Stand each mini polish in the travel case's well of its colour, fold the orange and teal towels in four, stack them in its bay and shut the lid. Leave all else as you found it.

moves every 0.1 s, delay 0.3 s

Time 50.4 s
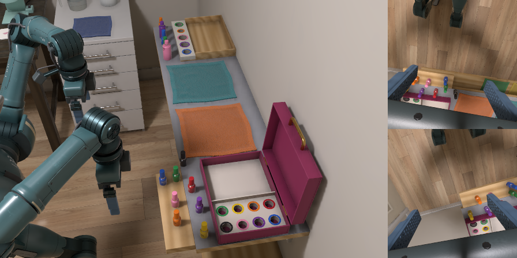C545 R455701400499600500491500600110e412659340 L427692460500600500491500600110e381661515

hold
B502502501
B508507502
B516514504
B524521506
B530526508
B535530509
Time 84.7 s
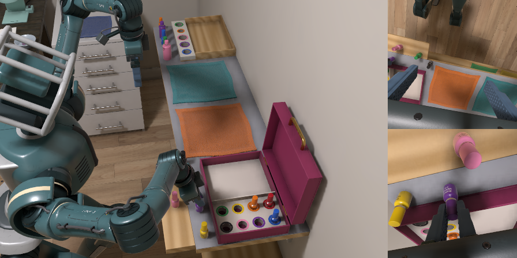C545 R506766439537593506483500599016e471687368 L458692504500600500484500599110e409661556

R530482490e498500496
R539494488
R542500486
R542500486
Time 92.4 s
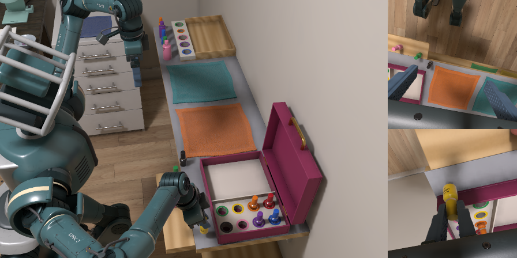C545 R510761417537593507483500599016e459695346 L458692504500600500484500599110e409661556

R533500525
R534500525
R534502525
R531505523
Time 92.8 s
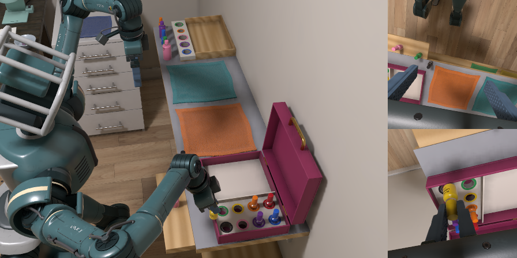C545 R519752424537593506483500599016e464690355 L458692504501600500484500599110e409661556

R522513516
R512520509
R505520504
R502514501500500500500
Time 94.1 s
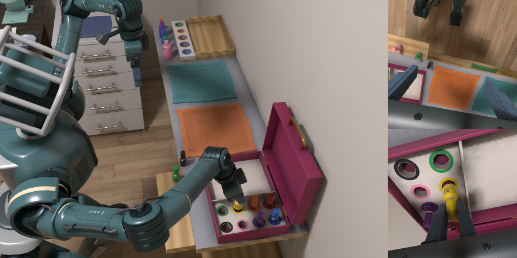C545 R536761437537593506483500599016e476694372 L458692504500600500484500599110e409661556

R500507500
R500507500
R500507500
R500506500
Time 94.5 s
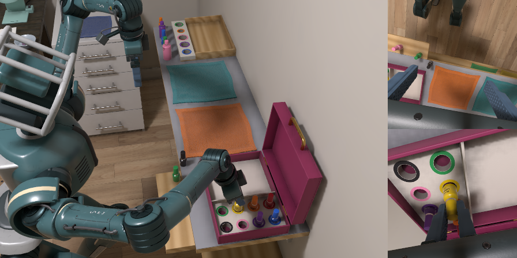C545 R536763437537593506483500599016e476695372 L458692504500600500484500599110e409661556

R500505501
R500503501
R500502500
hold
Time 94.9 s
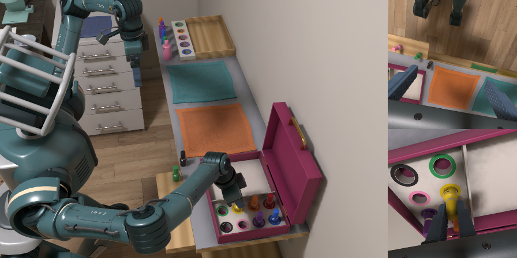C545 R536766437537593506483500599016e477696372 L458692504500600500484500599110e409661556

hold
R500500500
hold
R500500500500500500518
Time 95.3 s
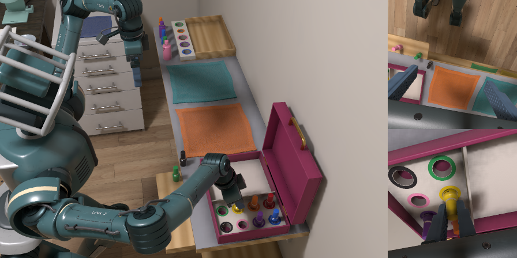C545 R536767437537593506483500599016e477696372 L458692504500600500484500599110e409661556

hold
hold
hold
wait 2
R500494500
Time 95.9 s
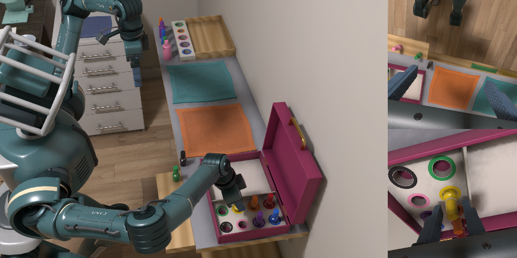C545 R536767437537593506483500599034e477696372 L458692504500600500484500599110e409661556

R500486500
R499476500
R496470500
R483472502
R467479505e488482492
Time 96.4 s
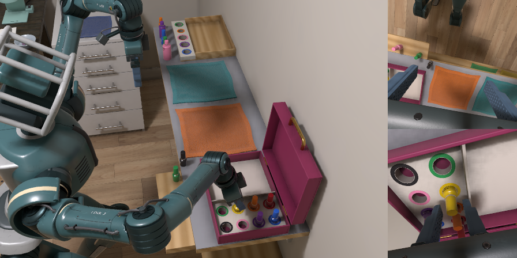C545 R536764437537593506483500599034e476695372 L458692504500600500484500599110e409661556

R457488507e488483492
R453496508500500500503e490487493
R451501508e491489495
R451501507
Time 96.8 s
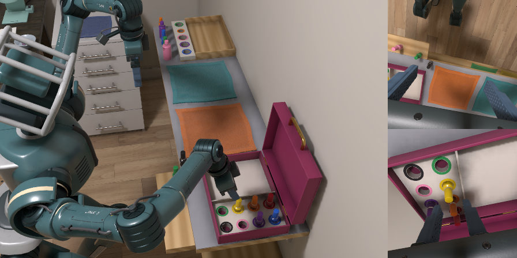C545 R531754438537593506483500599034e473689370 L458692504500600500484500599110e409661556

R451501507
R452502508
R457511508
R465522506e503496512
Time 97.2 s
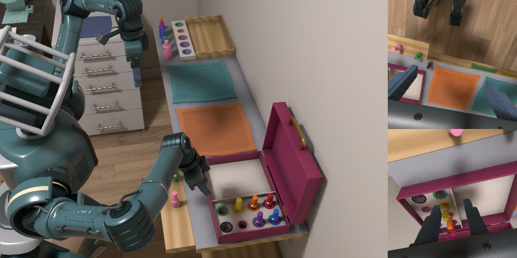C545 R508752441538592506483500599037e468684367 L458692504500600500484500599110e409661556

R480530503e507503512
R494532501e511510510
R499527501e510511507
R500518500e507508505
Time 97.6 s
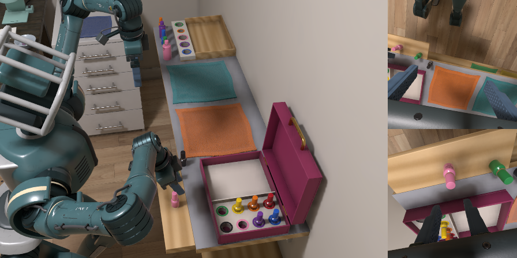C545 R489757444538592506483500599037e468681370 L458692504500600500484500599110e409661556

R500509500
hold
hold
hold
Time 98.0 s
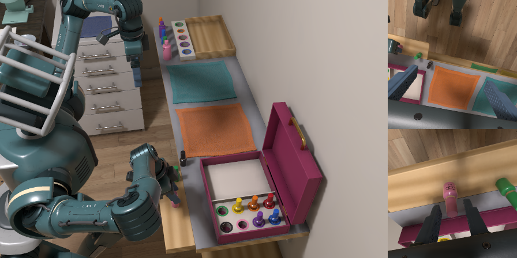C545 R487767445537593506483500599037e472685373 L458692504500600500484500599110e409661556

R500499500500500500493
hold
hold
R500500500500500500493
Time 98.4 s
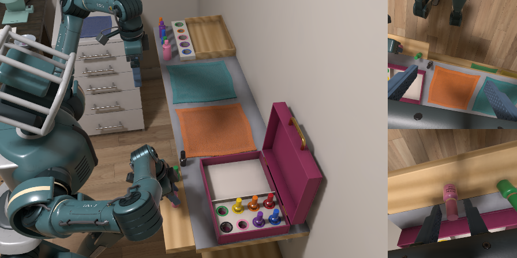C545 R487769445537593506483500599037e472685374 L458692504500600500484500599110e409661556

hold
R500500500500500500493
hold
R500500500500500500493
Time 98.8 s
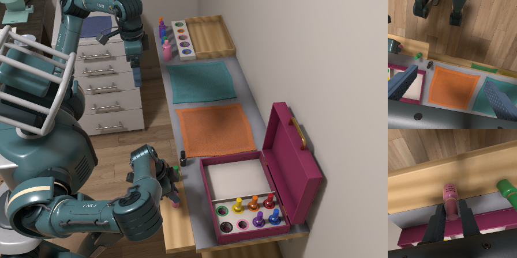C545 R487768445537593506483500599023e472685373 L458692504500600500484500599110e409661556

hold
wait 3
R500495500
R500488500
R500478500
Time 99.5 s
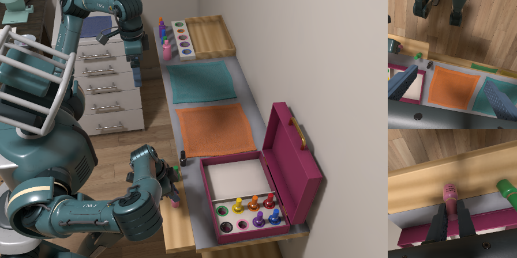C545 R487768445537593506483500599016e472685373 L458692504500600500484500599110e409661556

R502472499
R509469496
R517470493
R528481488e492500485
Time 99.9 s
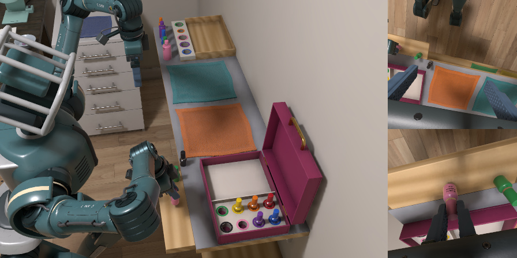C545 R487763445537593507483500599016e470683372 L458692504500600500484500599110e409661556

R537493484e496507486
R541499482e500512487
R541500483e501511490
R541500483
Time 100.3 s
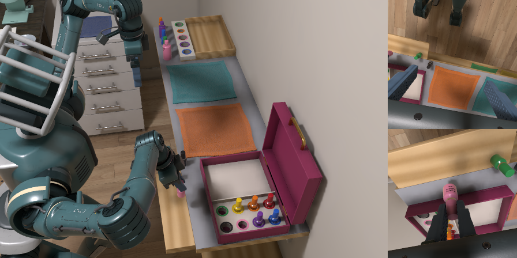C545 R495752442537593507483500599016e466681366 L458692504500600500484500599110e409661556

R541500483
R540500482
R540499482
R540501483
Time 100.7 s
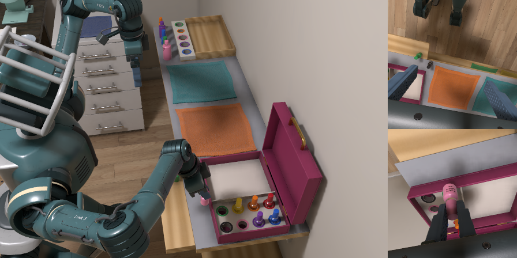C545 R513751434537593507483500599016e466686361 L458692504501600500484500599110e409662556

R538504484
R527513489e507507505
R515520494
R506520498
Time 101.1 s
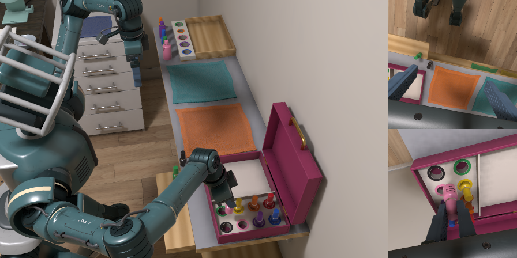C545 R530752426536593507483500599016e469691361 L458692504501600500484500599110e409662556

R502515499
R500508500
hold
hold
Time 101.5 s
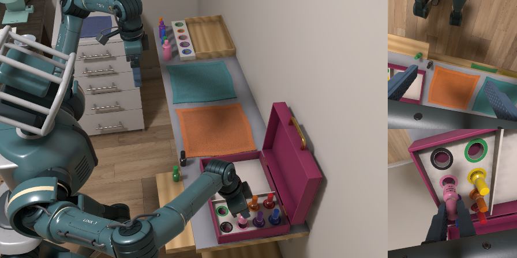C545 R539759423537593506483500599016e471695362 L458692504500600500484500599110e409661556

R500501500
R500502500
R500503499
R500504500
R500505500
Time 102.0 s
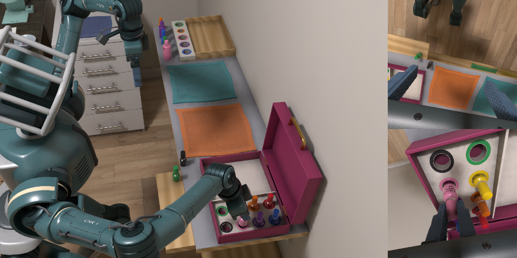C545 R539761423537593506483500599016e472695362 L458692504500600500484500599110e409661556

R500507500
R500508500
R500507500
R500505500
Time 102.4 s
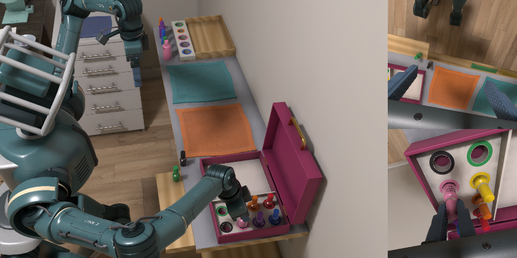C545 R539763423537593506483500599016e472696362 L458692504500600500484500599110e409661556

R500504500
R500504500
R500503500
hold
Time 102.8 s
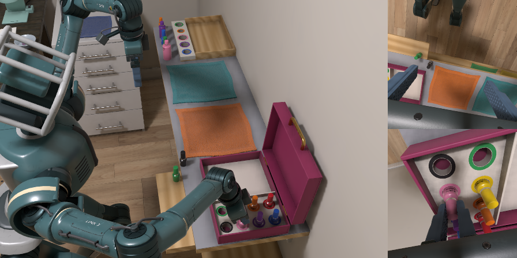C545 R539766423537593506483500599016e473697362 L458692504500600500484500599110e409661556

hold
hold
R500500500500500500518
hold
hold
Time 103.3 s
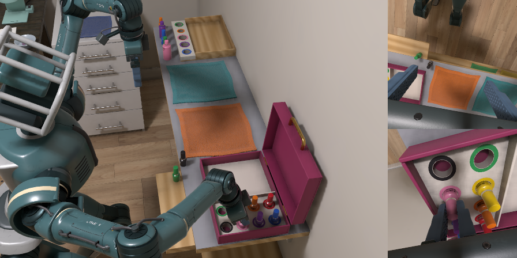C545 R539767423537593506483500599016e473698362 L458692504500600500484500599110e409661556

hold
hold
hold
hold
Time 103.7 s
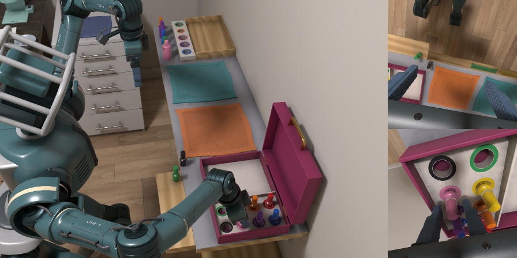C545 R539767423537593506483500599034e473698362 L458692504500600500484500599110e409661556

hold
R500494500 L501500505
R500487500 L501500511
R499477500 L502500519
R498470502 L503500526
R491471513e496484506 L504501533e493511515
R482477525e499482512 L504501537e492511515
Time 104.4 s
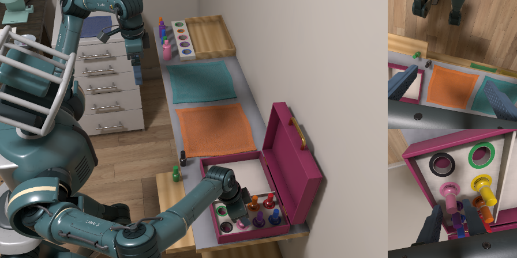C545 R539763422537593506483500599034e472697362 L458692507501600500484500599110e408662557

R476487534e502485517 L504500534
R473496538 L503500528
R472501539 L503500520
R472501539 L502500514
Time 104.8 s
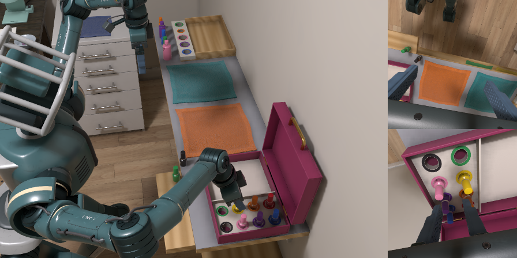C545 R535753428537593506483500599034e471691364 L460692520501600500484500599110e406667563

R472500540 L501500507
R473500539e503489530
R472501539
R472500539500500500503
